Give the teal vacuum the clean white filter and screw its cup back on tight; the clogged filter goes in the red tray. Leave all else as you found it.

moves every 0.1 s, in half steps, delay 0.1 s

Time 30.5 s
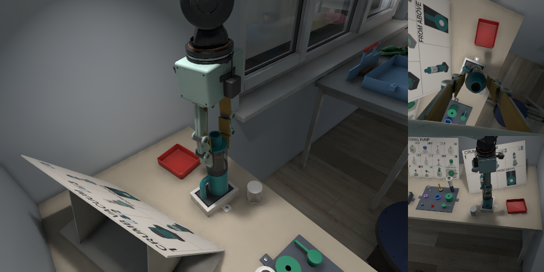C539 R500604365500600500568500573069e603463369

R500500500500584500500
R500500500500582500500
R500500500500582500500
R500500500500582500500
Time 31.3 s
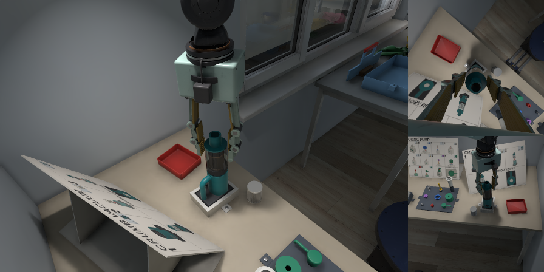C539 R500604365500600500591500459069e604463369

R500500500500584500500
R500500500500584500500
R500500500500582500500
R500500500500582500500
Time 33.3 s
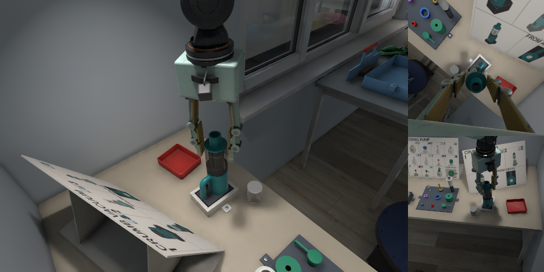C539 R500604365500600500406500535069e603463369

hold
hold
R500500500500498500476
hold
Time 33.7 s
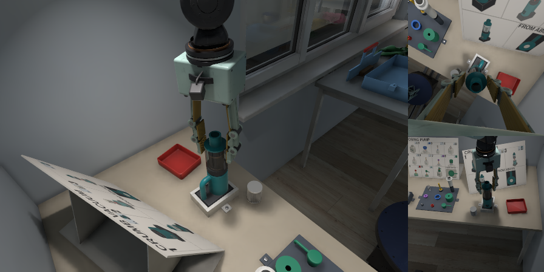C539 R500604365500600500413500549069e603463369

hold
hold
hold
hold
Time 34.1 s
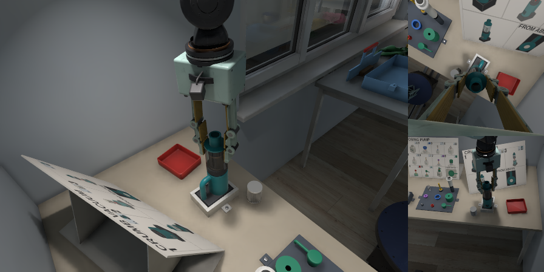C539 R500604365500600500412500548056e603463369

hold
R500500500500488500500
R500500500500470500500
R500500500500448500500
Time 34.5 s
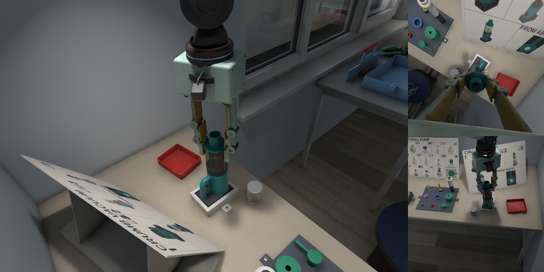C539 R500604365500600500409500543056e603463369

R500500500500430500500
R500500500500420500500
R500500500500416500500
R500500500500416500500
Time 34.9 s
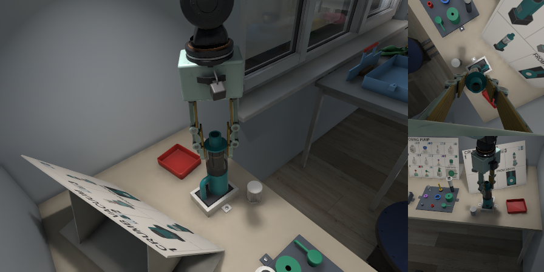C539 R500604365500600500400500491056e603463369

R500500500500418500500
R500500500500418500500
R500500500500416500500
R500500500500416500500
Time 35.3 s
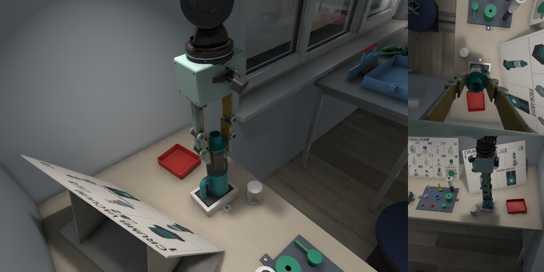C539 R500604365500600500424500435056e603463369

R500500500500416500500
R500500500500418500500
R500500500500418500500
R500500500500416500500
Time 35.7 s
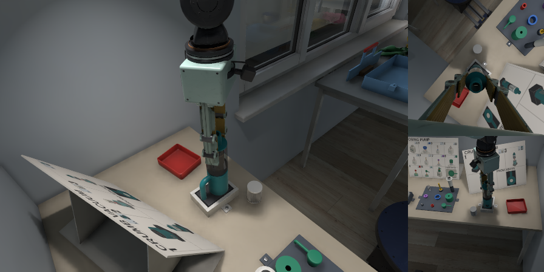C539 R500604365500600500476500403056e604463369

R500500500500416500500
R500500500500416500500
R500500500500418500500
R500498500500418500500
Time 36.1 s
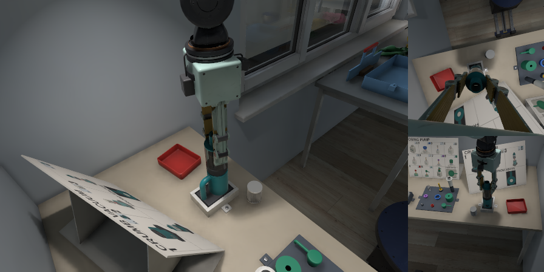C539 R500604365500600500538500407056e604463369

R500498500500416500500
R500498500500416500500
R500498500500416500500
R500498500500416500500
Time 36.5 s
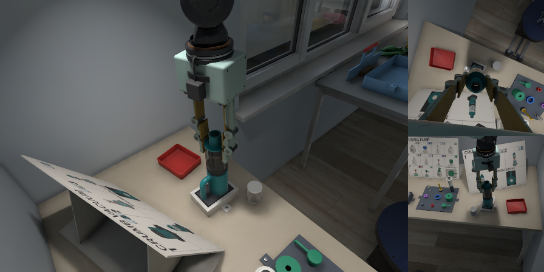C539 R500604365500600500585500447056e604463369

R500498500500418500500
R500498502500418500500
R500498502500416500500
R500498500500416500500
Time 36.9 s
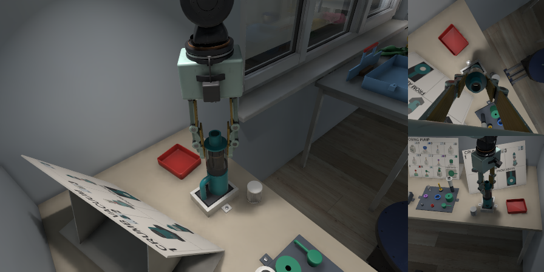C539 R500604365500600500600500506056e604463369

R500498500500416500500
R500498500500418500500
R500498500500418500500
R500498500500416500500
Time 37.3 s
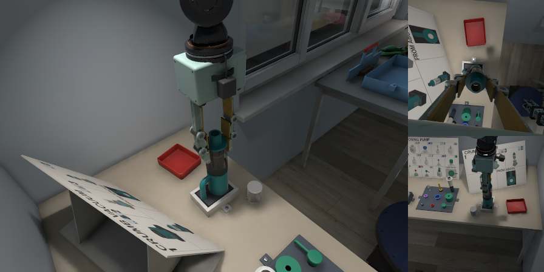C539 R500603365500600500578500563056e604463369

R500498500500416500500
R500498500500430500500
R500500500500448500500
R500498500500468500500
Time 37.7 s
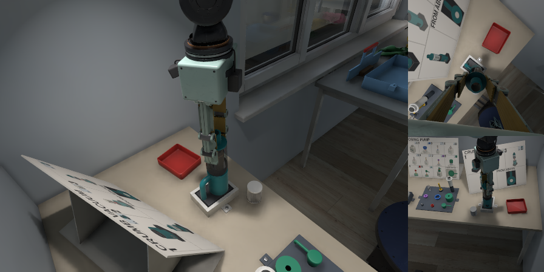C539 R500603365500600500533500595056e604463369

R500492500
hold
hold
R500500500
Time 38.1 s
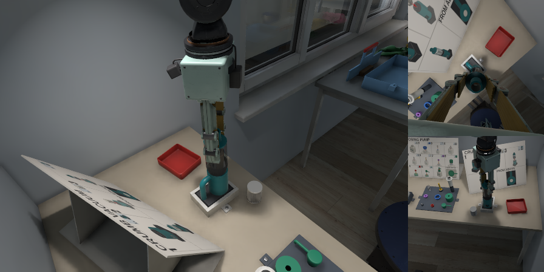C539 R500602365500600500523500597056e604463369

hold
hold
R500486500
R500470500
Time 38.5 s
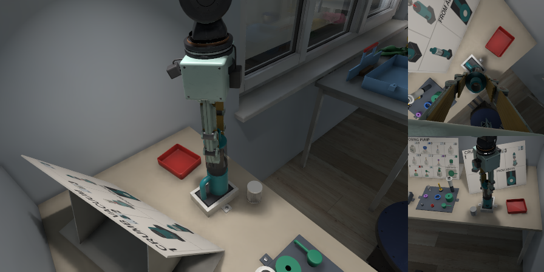C539 R500602365500600500524500597056e604463369

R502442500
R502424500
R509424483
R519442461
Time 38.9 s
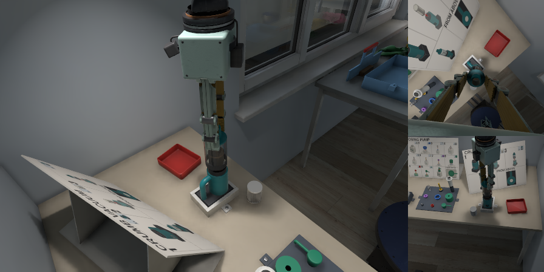C539 R500589365500600500524500597057e608458369

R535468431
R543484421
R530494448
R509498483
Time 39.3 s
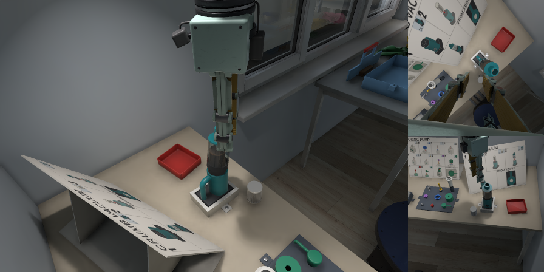C539 R507583351500600500524500597045e614450363

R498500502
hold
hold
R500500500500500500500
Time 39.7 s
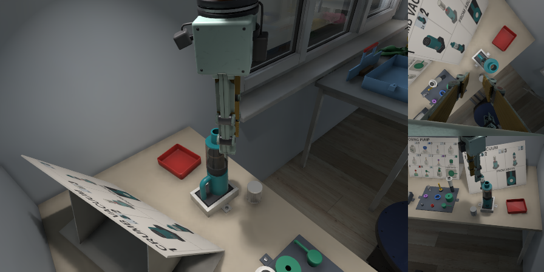C539 R507582350500600500524500597045e615450362

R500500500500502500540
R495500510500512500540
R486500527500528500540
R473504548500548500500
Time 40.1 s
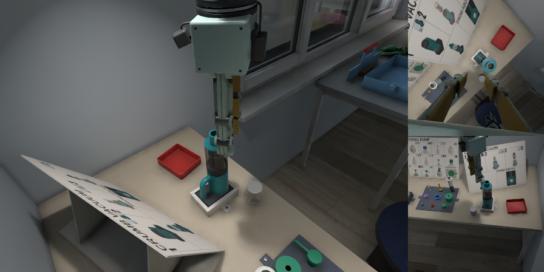C539 R507582352500600500530500596065e614450362

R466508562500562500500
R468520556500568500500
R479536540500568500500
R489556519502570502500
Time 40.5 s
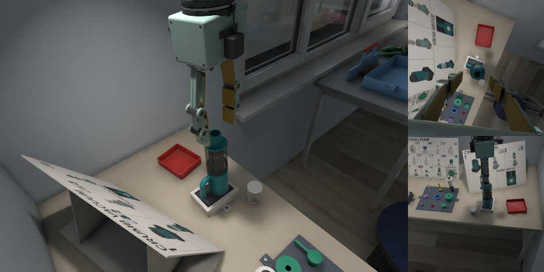C539 R500585363501600500569500573086e610455368

R497574508502570502500
R500570500502568502500
R500556500502566502500
R500536498500556502500
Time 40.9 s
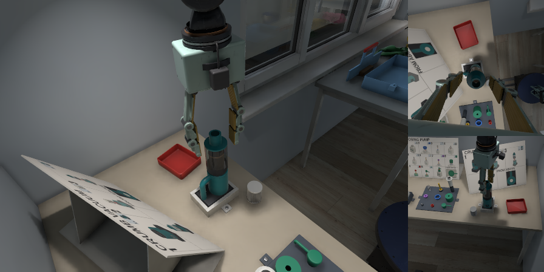C539 R500599365501600500596499529086e605461369

R500524500500542502500
R502512500500522502500
hold
R500498500
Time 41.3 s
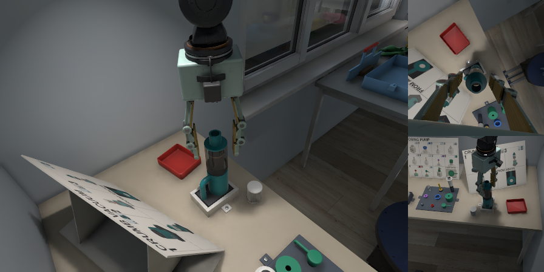C539 R500604365500600500600500503086e603463369

hold
R498500500500500500500
hold
R500500500500500500460
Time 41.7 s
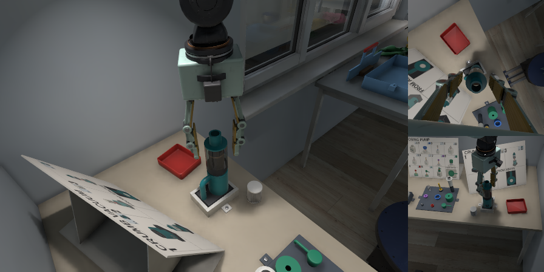C539 R500603365500600500600500503086e604463369

R500500500500500500460
R500500500500500500460
R500500500500500500461
hold
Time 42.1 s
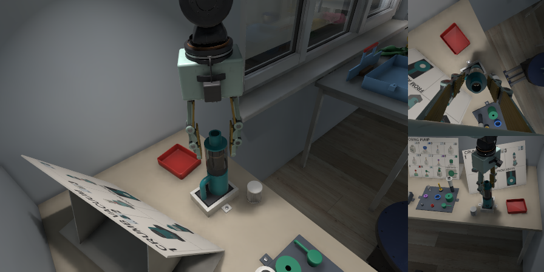C539 R500604365500600500600500503064e603463369

R500500500
hold
hold
R500500500500490500500
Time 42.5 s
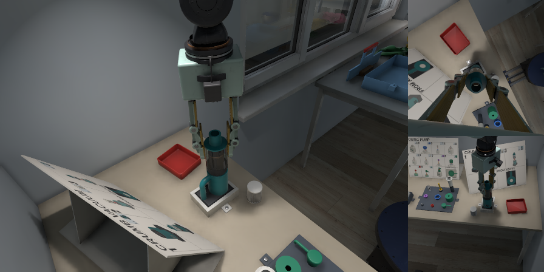C539 R500604365500600500600500503056e604463369

R500500500500468500500
R500498500500446500500
R500498500500426500500
R500496500500430500500
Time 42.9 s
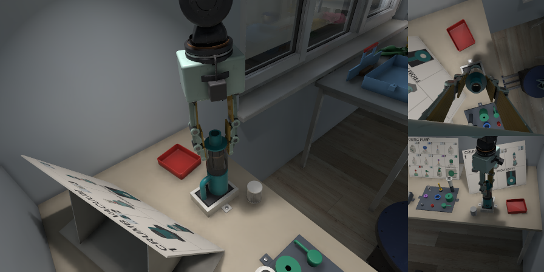C539 R500603365501600500596499529057e603463369

R500492500500448502500
R500488500500464500500
R500488500500478500500
hold
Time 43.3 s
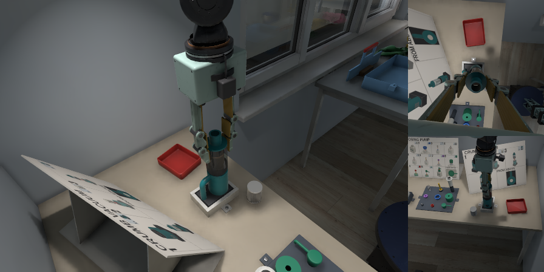C539 R500603365500600500583500556057e604463369

hold
hold
R500502500
R500498500
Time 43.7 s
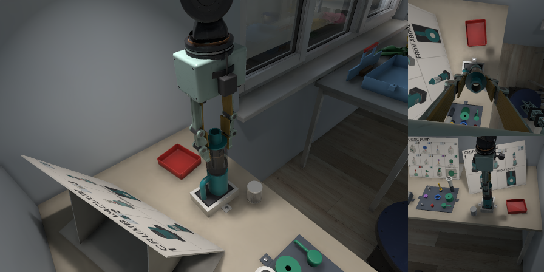C539 R500602365500600500581500559056e604462369

R500484500
R500466500
R500438500
R502422498
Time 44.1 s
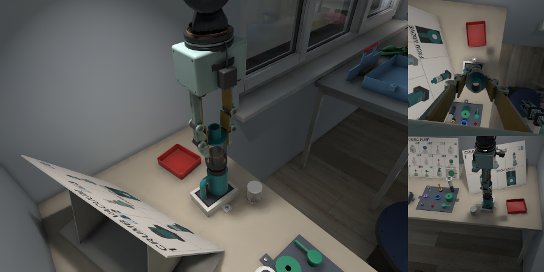C539 R500597365500600500581500559056e605461369

R513426479
R525446454
R539470427502492498500
R550486410502484498500
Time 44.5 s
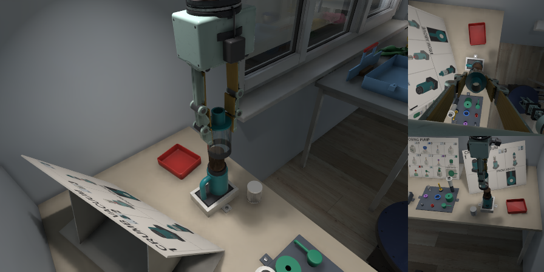C539 R503583359499600500581501559056e611453367

R553504402500474498500
R550522404500468498500
R543554421498462496500
R532582440498462496500
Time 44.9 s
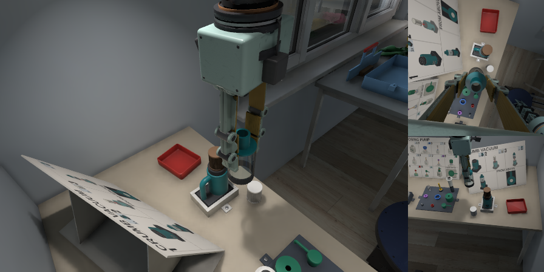C539 R514586339499600501567499574056e618447356

R518602467496462498500
R509610483496462500500
R504612498498462500500
R500612500498464502500
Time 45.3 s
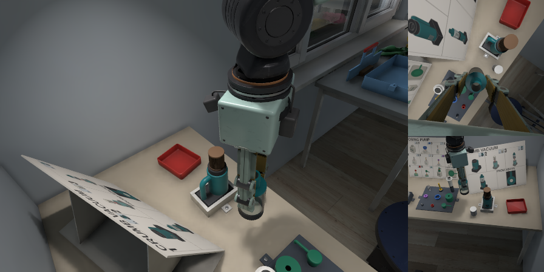C539 R518607332501600501543499590056e613454350

R500602502498470502500
R500586502498478502500
R500564502500488502500
R500544500
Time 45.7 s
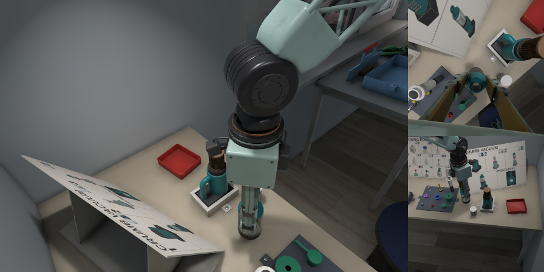C539 R517627332501600500524500597056e605465349

R500526500
R500514500
R500508500
hold
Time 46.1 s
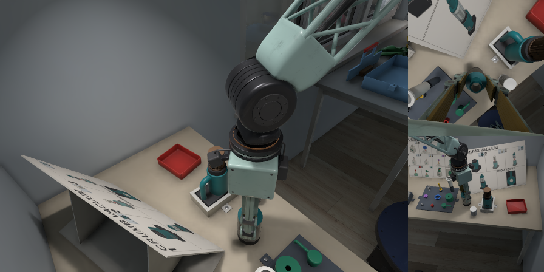C539 R517633332500600500523499597056e603468348

hold
R500502500500500500515
hold
hold
hold
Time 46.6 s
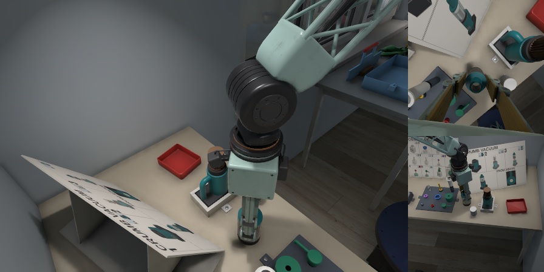C539 R517633332500600500523500597070e602468348

R500492500
R500478500
R500454500
R500426500
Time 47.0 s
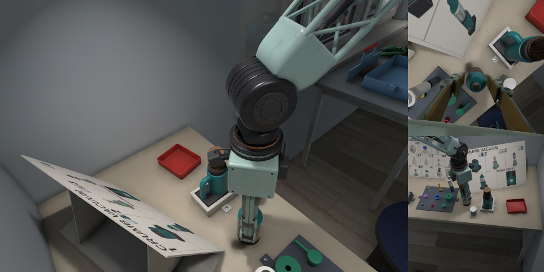C539 R517631332500600500523500597072e603467349

R500404502
R497394508
R489398519
R480406535
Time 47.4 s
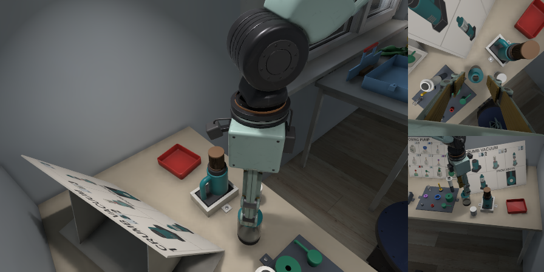C539 R517613333499600500523500597072e610457350

R470424556500500498490
R459448577
R452476590
R448498594
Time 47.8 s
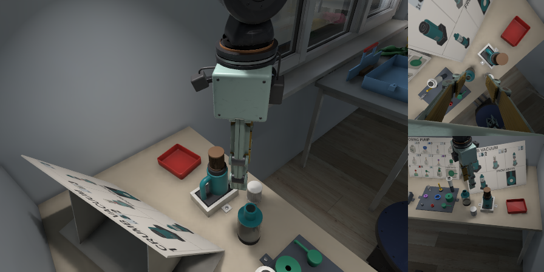C539 R511596343499600500523500597061e613452357

R450518590
R457536577
R472550554
R486554525
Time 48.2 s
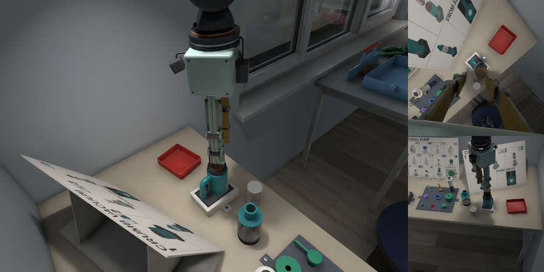C539 R502598362501600499523500597062e606460368

R495548508
R500536500
R500520500
hold
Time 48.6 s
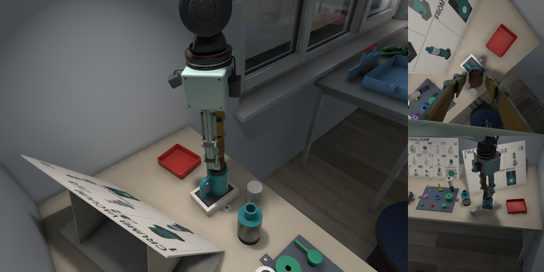C539 R500608365501600500523500597062e602465369

hold
hold
hold
R500500500500500500467
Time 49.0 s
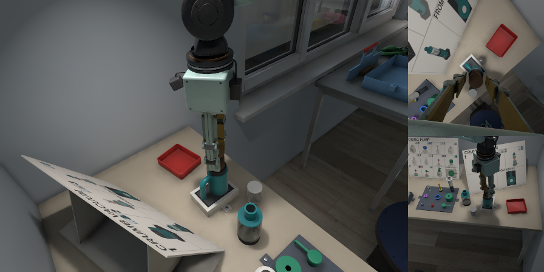C539 R500609365500600500523500597062e602465369

hold
hold
hold
hold
hold
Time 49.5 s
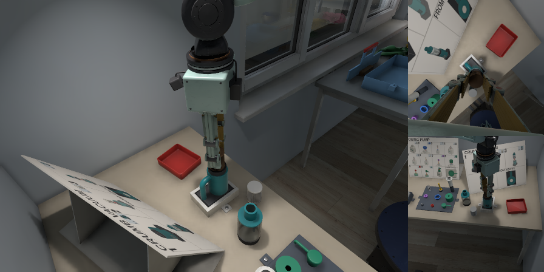C539 R500609365500600500523500597040e602465369

hold
hold
R500496500
R500484500
R491470509
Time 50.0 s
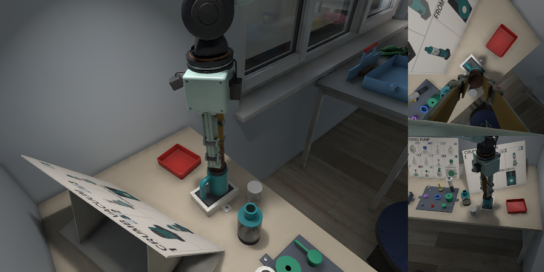C539 R500608365500600500523500597039e602465369

R472462528
R451468551500502498500
R435480569498504498500
R423492579500508500500
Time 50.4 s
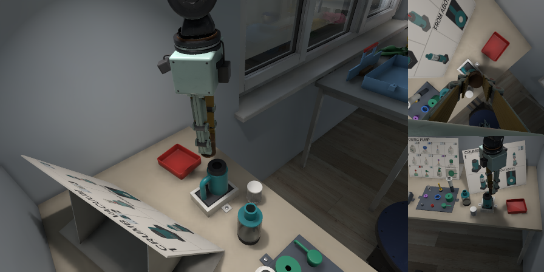C539 R493601372501600500524500597039e601467372

R419504582500512502500
R421518580500514504500
R423536577502514504500
R435558569502512504500
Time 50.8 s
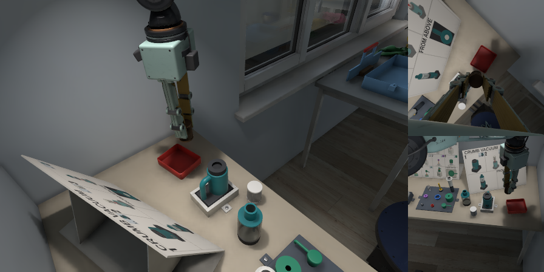C539 R477602389502600499532500595039e591485382

R451586549502510504500
R470596530502506504500
R483590513502504506500
R494570504
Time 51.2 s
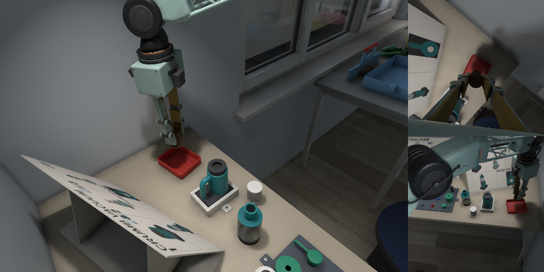C539 R468619398502600500538500592039e582508388

R500546500
R500526498
R500510498
hold
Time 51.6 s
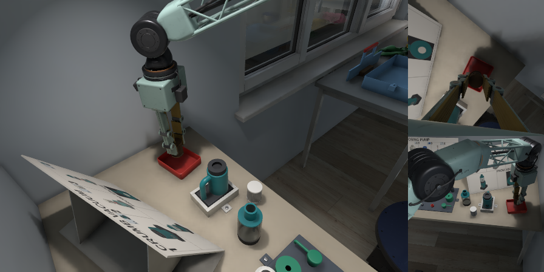C539 R467627398500600500539500592039e581511388

hold
hold
R500516500
R500532500
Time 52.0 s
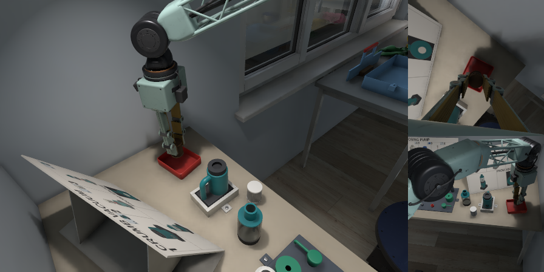C539 R467628398500600500539500592039e581511388

R500544500
R500538500
R500526500
R500518500
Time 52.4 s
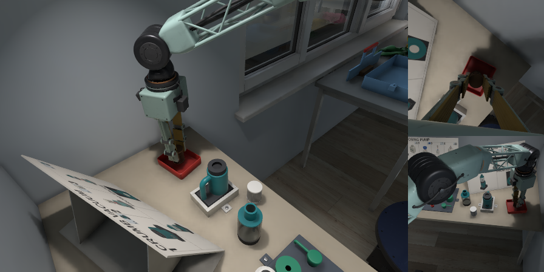C539 R467636398500600500539500592039e580515388

hold
R500502500
hold
hold
R500502500500500498514
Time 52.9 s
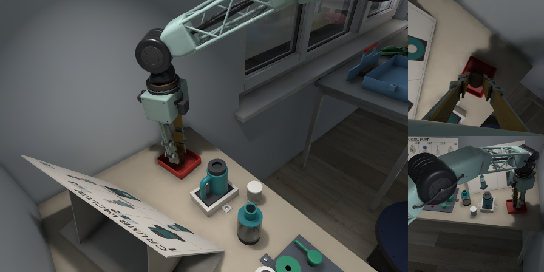C539 R467637398500600500539500592039e580516388

hold
R500502500500500500500
hold
hold
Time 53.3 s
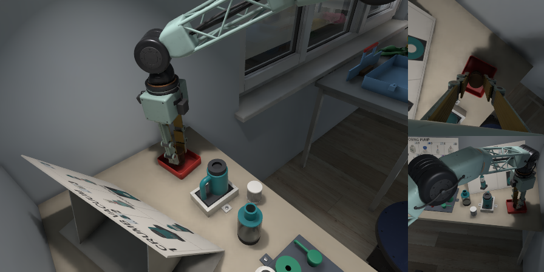C539 R467637398501600500539500592051e579517388

hold
R500492500
R500476500
R502450498500502500500
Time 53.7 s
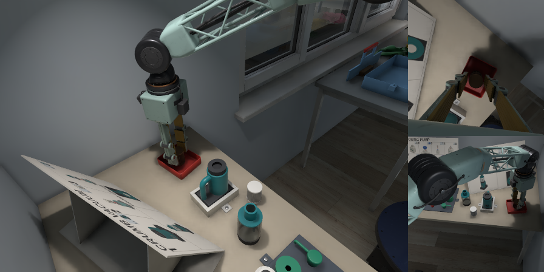C539 R467637398500600500539500592054e579516388

R506422496500508500500
R517406487500514500500
R536406475500520500500
R555422460500522498518
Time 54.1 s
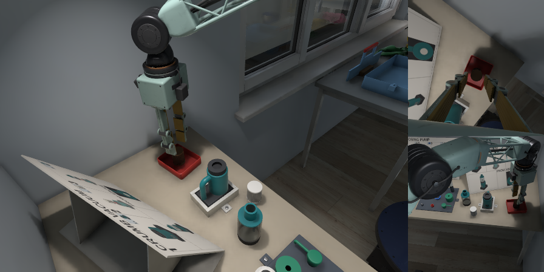C539 R469622397499600500544500590053e583505387

R571438449500524498500
R578458442500524496500
R586472438500524496500
R586486438500524496500
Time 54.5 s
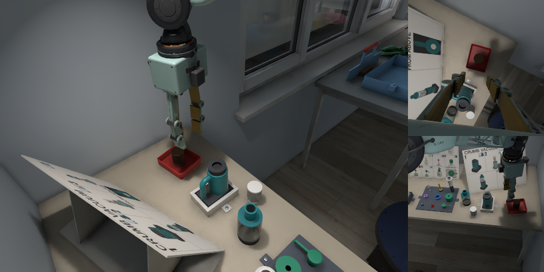C539 R483609387498600500559501581072e593480382

R590492438500524496500
R588498436498524496500
R588504436498524494500
R588510436500524494500
